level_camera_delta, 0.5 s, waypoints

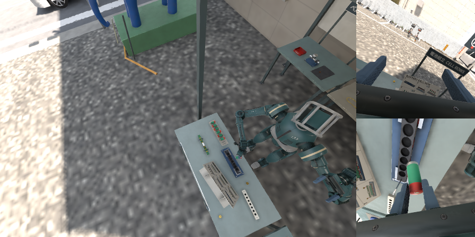R 448 1596 315, 0 93 -37, 64 28 71, 25. L 751 1097 -1, -89 7 -44, -44 -28 85, 110. Base. Camera 1743, -11 89 44, 99 12 0

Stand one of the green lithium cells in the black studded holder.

R483527421483530461492 L500500500 B500500500
